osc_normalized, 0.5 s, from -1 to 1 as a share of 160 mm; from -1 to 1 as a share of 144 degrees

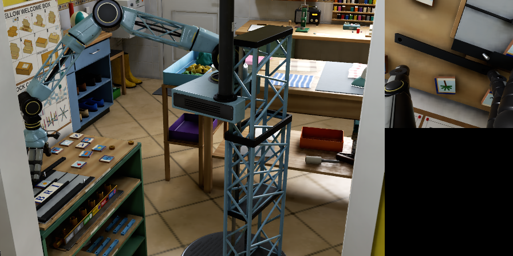R 604 576 45, 6 -8 -99, -52 85 -10, 152, tips 0 -92 176, 30 123 158, 0 91 178, -30 125 157. Base. Camera -979 1643 978, 55 -74 -40, -80 -59 -1

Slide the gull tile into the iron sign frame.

[0.031, -0.119, 0.020, 0.000, 0.000, 0.000, -1.00, 0.000, 0.000, 0.000, 0.000, 0.000, 0.000, 0.000, 0.000, 0.000, 0.000, 0.000, 0.000, 0.000, 0.000, 0.000]
